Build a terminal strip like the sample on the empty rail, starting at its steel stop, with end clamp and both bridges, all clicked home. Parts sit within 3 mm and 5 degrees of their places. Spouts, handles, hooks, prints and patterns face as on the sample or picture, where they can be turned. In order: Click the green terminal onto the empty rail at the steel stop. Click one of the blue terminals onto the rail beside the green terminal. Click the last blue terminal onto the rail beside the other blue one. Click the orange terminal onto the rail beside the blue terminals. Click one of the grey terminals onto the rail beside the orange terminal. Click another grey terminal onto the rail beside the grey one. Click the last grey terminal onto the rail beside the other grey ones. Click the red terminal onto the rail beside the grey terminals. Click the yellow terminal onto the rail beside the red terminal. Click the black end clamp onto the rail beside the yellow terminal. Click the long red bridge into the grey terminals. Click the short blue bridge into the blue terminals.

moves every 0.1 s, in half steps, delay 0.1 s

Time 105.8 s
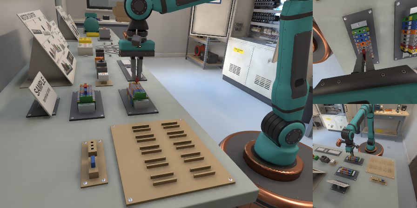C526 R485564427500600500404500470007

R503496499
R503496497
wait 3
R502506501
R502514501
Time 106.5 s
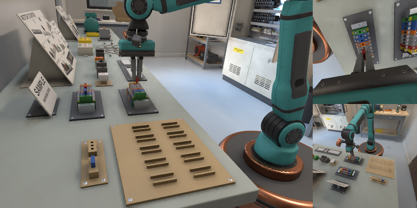C526 R486564426500600500404500471007

R502522501
R503524499
R503524499
R503524499
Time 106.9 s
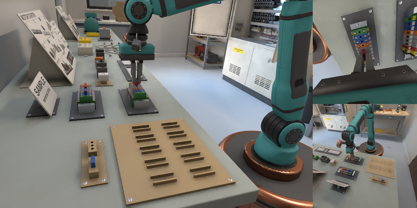C526 R486568426500600500404500470007

R502524501
R503528499
R503530499
R503528499
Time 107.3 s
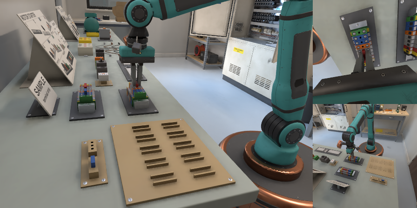C526 R486569426499600500404499471007

R502520499
R502508501
R502500501
R502494501
R503492499
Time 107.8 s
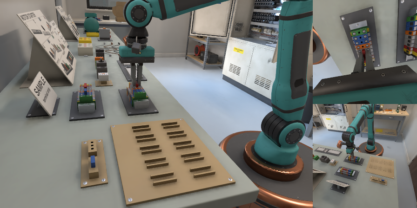C526 R486569426500600500404500471007

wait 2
R503494499500500500515
hold
R503482499
R502468494
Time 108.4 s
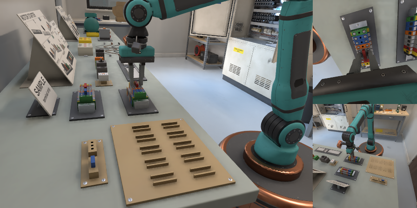C526 R486569426500600500404500471022

R498456472
R495454442
R490468409
R487484387
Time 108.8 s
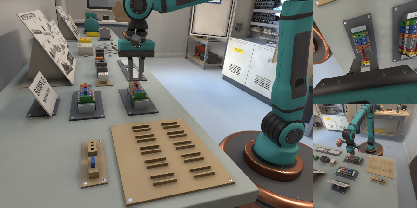C526 R485563422500600500404500471022

R486496376
R485498372
R485498372
R485498372
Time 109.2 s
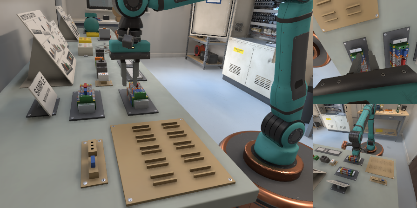C526 R482561401500600501404501471022

R485498372
R484498374
R484498374
R482498373
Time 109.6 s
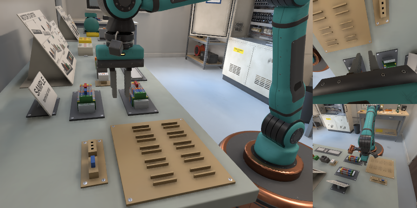C526 R479561378500600501404501471022

R485498372
R484498374
R484498374
R485504378
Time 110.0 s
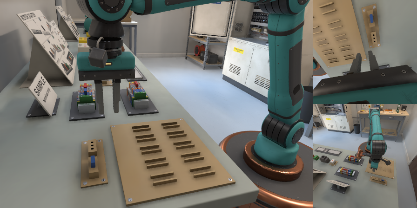C526 R476561354500600501404501471022

R487528398
R492552424
R496560459
R499550483
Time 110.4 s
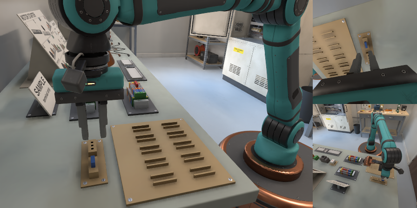C526 R473566335500600501404501471022

R501528498
hold
hold
R501498502
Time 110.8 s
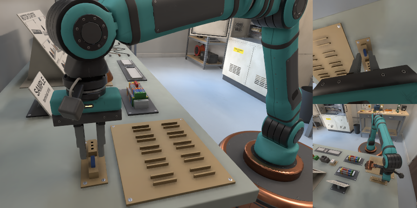C526 R473573333500600500404500471022

hold
hold
hold
R501496504
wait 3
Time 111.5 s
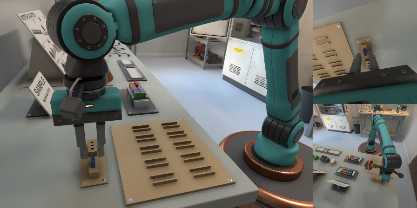C526 R473573333500600500404500471022

R501508502
R501516502
R501524502
R499522502
R499514502
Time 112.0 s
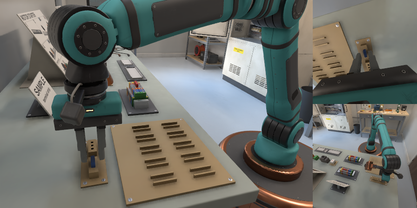C526 R473575333500600500404500471022

R501506502
hold
hold
hold
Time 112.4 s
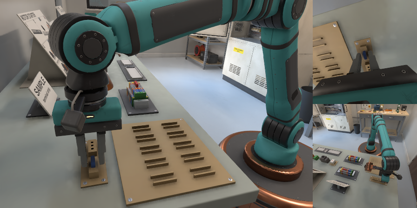C526 R473578333500600500404500471022

R500498500500500500478
hold
hold
R501498502
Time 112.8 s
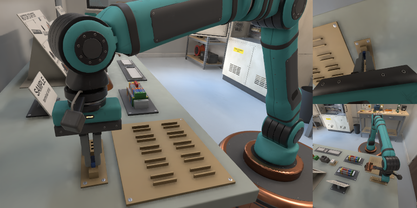C526 R472578333500600500404500471007

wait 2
R501480502
R501460502
R501424509
R504400520
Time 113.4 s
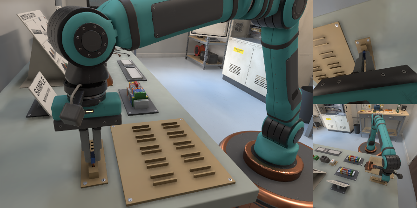C526 R472574333500600500404500471007

R511404552
R518426585
R523458614
R525480629
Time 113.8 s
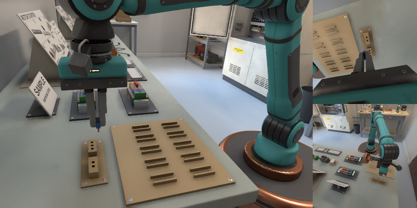C526 R474559343500600500404500471007

R528494632
R526498634
R526496632
R526496632
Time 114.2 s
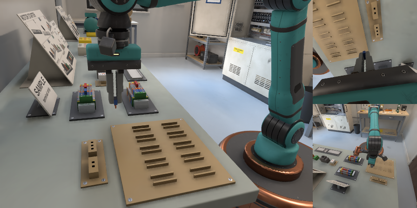C526 R479558367500600500404500471007

R528496632
R528498632
R528498632
R527498630
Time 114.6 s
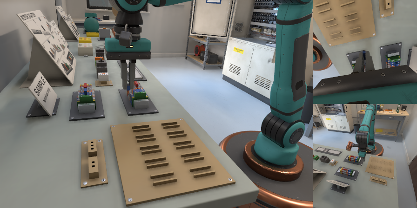C526 R484558391500600500404500471007

R526506625
R525514615
R519528581
R511532545
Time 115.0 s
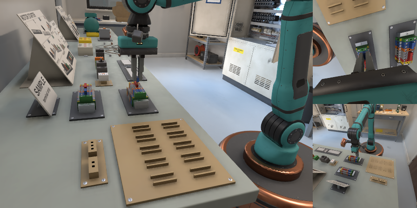C526 R488560413500600499404500471007

R505526516
hold
hold
hold
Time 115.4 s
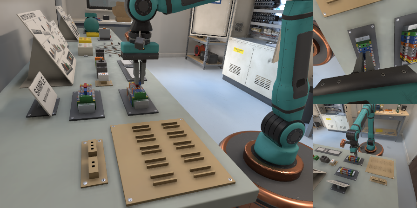C526 R489564416500600500404501470007

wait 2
R501498498
R501498496
hold
R502498499
hold
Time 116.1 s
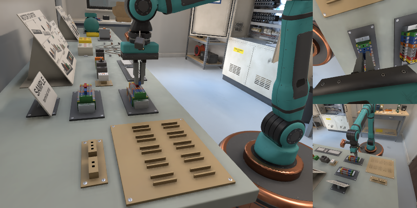C526 R489564416500600500404500471007

hold
R502506501
R502514501
R502522501
R503524499
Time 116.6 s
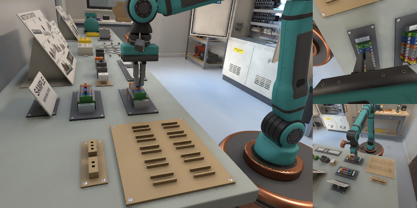C526 R489566416500600500404500471007

R503524499
R503526499
R502524501
R502528501
